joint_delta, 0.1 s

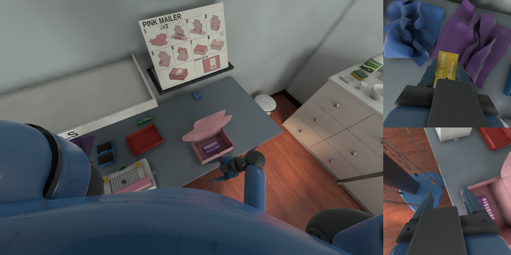R joints -2 -20 125 43 -108 -105, 275 -63 135, -14 65 -75, 89 42 20, 72. L joints 95 26 67 24 -73 -60, 118 809 92, 37 37 -85, 63 -77 -6, 48. Torso joints 727. Base. Head 10 60. Camera 95 12 856, 49 9 -87, 17 -98 0

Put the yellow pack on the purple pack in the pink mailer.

R500499500500500500500 L430461596453510578497 B500500500 E500500
